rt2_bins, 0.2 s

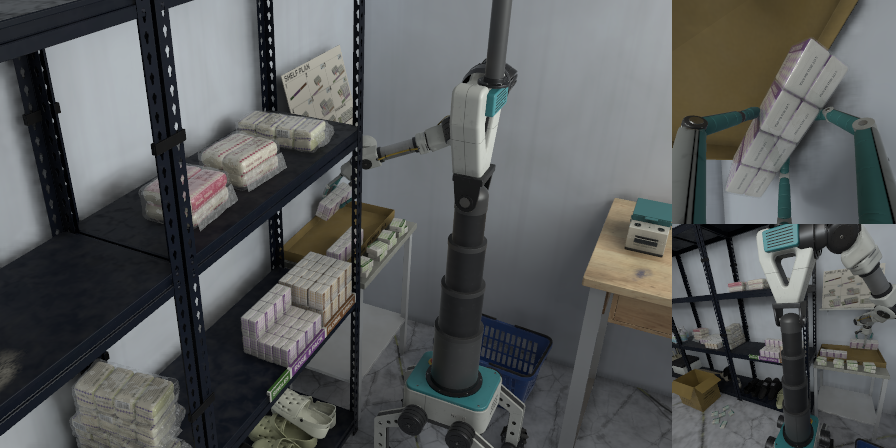R 684 -390 767, 50 0 -86, 86 0 50, 65, tips 0 -44 200, 31 19 200, -31 19 200. Base. Camera -543 1922 2117, 40 -77 -49, -89 -46 0

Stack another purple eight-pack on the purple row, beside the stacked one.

0 128 129 140 128 128 128 182 128 128 128 128 128 128 128 128 128 128 128 128
